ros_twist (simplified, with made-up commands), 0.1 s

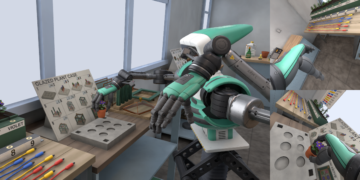R 547 -135 108, 22 14 -97, 79 55 26, 43, tips 15 17 124, 24 75 125, 6 76 125, -10 43 55, -22 42 51. L 300 484 302, 0 1 -100, -91 -42 0, 96, tips 15 12 123, 21 -106 124, 4 -106 125, -13 -107 122, -28 -104 102. Base. Camera 426 1081 550, -4 -96 -26, -100 3 5

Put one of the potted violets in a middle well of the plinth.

right_twist: {linear: {x: 0.010, y: 0.121, z: -0.066}, angular: {x: 0.00, y: -0.04, z: 0.19}}
right_gripper: {position: 0.029}
right_thumb: {thumb_x: 0.000, thumb_y: 0.000, thumb_z: 0.000}
right_index: {index_x: 0.000, index_y: 0.000, index_z: 0.000}
right_middle: {middle_x: 0.000, middle_y: 0.000, middle_z: 0.000}
right_ring: {ring_x: 0.000, ring_y: 0.000, ring_z: 0.000}
right_little: {little_x: 0.000, little_y: 0.000, little_z: 0.000}
left_twist: {linear: {x: 0.000, y: 0.000, z: 0.000}, angular: {x: 0.00, y: 0.00, z: 0.00}}
left_gripper: {position: 0.096}
left_thumb: {thumb_x: 0.000, thumb_y: 0.000, thumb_z: 0.000}
left_index: {index_x: 0.000, index_y: 0.000, index_z: 0.000}
left_middle: {middle_x: 0.000, middle_y: 0.000, middle_z: 0.000}
left_ring: {ring_x: 0.000, ring_y: 0.000, ring_z: 0.000}
left_little: {little_x: 0.000, little_y: 0.000, little_z: 0.000}
cmd_vel: {linear: {x: 0.000, y: 0.000}, angular: {z: 0.00}}
